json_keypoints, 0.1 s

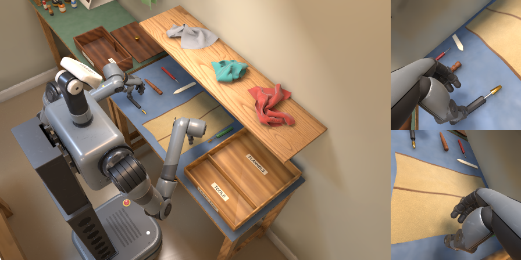R 471 -72 923, -7 -8 -99, 62 78 -11, 35, tips 17 21 124, 26 72 125, 6 73 125, -15 72 121. L 410 308 926, -5 -1 -100, -100 -3 5, 39, tips 17 -18 124, 26 -73 125, 6 -75 125, -15 -74 121. Base. Camera -111 -728 2259, 39 42 -82, 78 -62 5
{"right": {"points": [479.2, -62.4, 1042.7, 453.9, -93.6, 926.3, 487.8, -51.1, 920.4], "thumb": [17.2, 21.2, 123.6], "index": [25.8, 72.1, 124.9], "middle": [5.6, 72.5, 124.7], "ring": [-14.8, 72.2, 121.2]}, "left": {"points": [416.8, 308.8, 1046.0, 381.0, 307.3, 927.7, 439.9, 309.0, 924.6], "thumb": [17.1, -18.2, 123.9], "index": [25.9, -72.7, 124.8], "middle": [5.6, -74.7, 124.6], "ring": [-15.0, -74.1, 121.1]}, "base": [0.0, 0.0, 0.000]}

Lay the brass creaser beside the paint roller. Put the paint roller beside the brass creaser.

{"right": {"points": [499.1, -60.6, 1032.7, 479.3, -92.0, 916.1, 504.9, -51.2, 910.8], "thumb": [17.1, 23.8, 123.1], "index": [25.9, 69.4, 124.4], "middle": [5.6, 71.3, 124.7], "ring": [-15.1, 71.0, 121.2]}, "left": {"points": [415.3, 309.1, 1041.9, 383.7, 307.8, 923.3, 435.6, 309.5, 920.8], "thumb": [17.6, -25.0, 122.9], "index": [25.8, -69.8, 124.2], "middle": [5.6, -72.0, 124.1], "ring": [-15.3, -73.5, 121.1]}}
